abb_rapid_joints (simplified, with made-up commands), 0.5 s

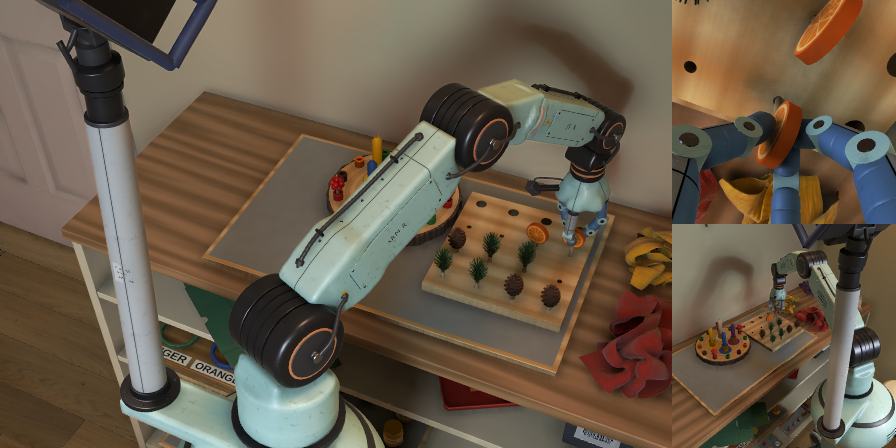R joints 24 53 64 3 57 -20, 583 -259 83, 1 0 -100, 100 -9 1, 5, tips 0 -14 147, 6 6 145, -7 6 145. Torso joints 296. Base. Camera -690 -456 1258, 64 35 -68, 45 -89 -4
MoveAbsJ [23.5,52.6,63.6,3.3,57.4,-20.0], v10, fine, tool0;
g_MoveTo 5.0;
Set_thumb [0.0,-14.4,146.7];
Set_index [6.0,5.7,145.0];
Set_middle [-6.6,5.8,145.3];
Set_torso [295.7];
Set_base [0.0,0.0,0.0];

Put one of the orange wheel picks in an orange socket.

MoveAbsJ [17.8,44.5,66.3,2.4,62.6,-18.9], v300, fine, tool0;
g_MoveTo 0.0;
Set_thumb [0.0,-0.3,139.0];
Set_index [-3.4,-4.5,137.8];
Set_middle [4.6,-4.4,137.2];
